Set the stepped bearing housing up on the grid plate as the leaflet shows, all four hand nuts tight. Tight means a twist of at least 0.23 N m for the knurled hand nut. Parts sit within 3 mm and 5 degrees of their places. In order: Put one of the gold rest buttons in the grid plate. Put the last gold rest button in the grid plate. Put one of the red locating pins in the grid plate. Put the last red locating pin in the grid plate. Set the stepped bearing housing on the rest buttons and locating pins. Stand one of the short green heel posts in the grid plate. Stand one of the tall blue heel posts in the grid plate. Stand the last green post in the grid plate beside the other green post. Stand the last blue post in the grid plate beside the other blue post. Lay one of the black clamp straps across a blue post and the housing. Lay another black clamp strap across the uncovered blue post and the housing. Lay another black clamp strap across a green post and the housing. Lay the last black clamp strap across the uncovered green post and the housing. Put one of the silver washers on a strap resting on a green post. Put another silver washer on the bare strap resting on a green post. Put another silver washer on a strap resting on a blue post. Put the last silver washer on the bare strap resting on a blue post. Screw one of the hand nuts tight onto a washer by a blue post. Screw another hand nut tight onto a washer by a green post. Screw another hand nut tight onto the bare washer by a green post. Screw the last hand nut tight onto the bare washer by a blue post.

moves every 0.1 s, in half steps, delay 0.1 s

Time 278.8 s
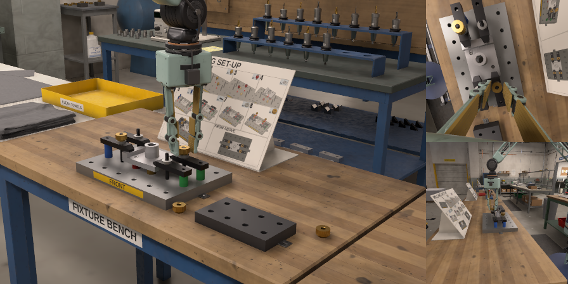C518 R482616603500600500590500544038e419452542

R500500500500418500500
R500500500500418500500
R500500500500418500500
R500500500500418500500
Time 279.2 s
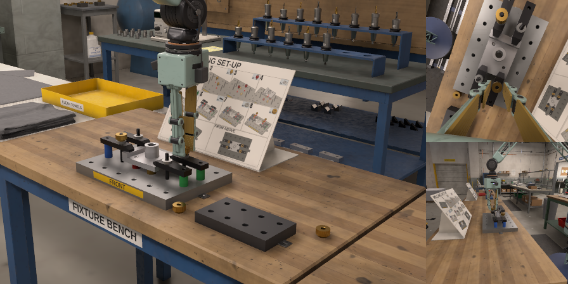C518 R482616603500600500548500588038e419452542

R500500500500420500500
R500500500500420500500
R500500500500418500500
R500500500500434500500
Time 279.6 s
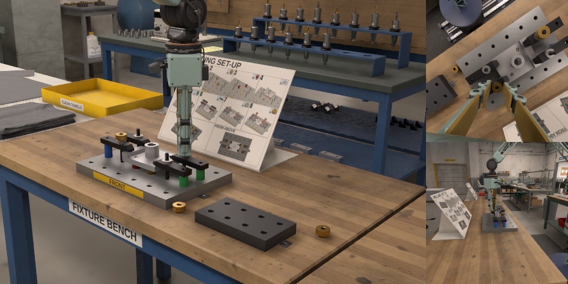C518 R482616603500600500481500598038e419452542

R500500500502466500500
hold
hold
R500500500500502500462
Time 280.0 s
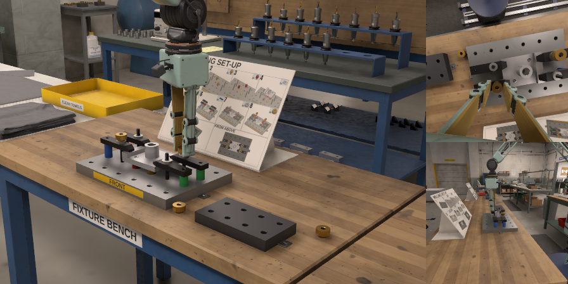C518 R482616603500600500451500587038e419452542

hold
hold
hold
hold
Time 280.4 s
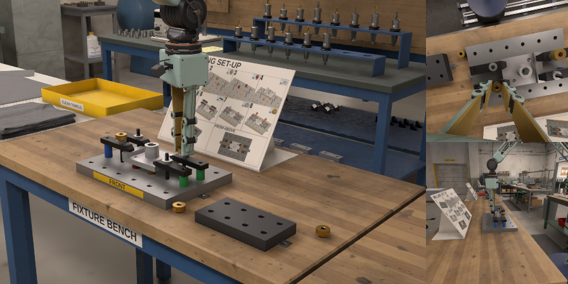C518 R482616603500600500452500588030e419452542

hold
R500500500500516500500
R500500500500548500500
R500500500500572500500
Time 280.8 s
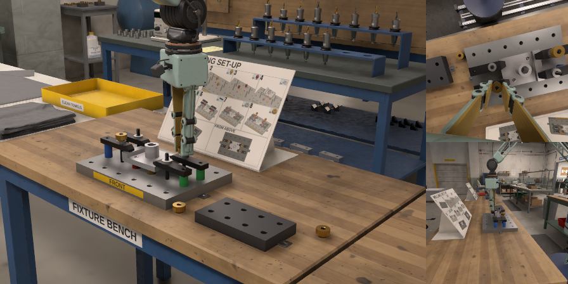C518 R482616603500600500461500592029e419452542

R500500498500580500500
R500500500500582500500
R500500500500582500500
R500500500500582500500
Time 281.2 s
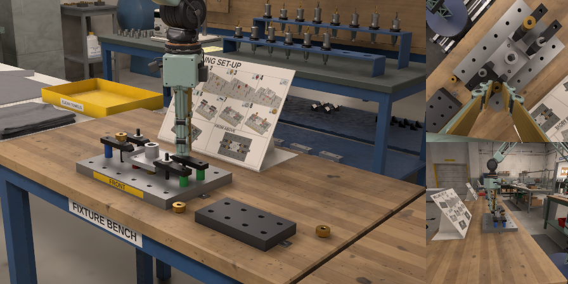C518 R482616603500600500519500598029e419452542

R500500500500582500500
R500500500500582500500
R500500500500582500500
R500500498500580500500
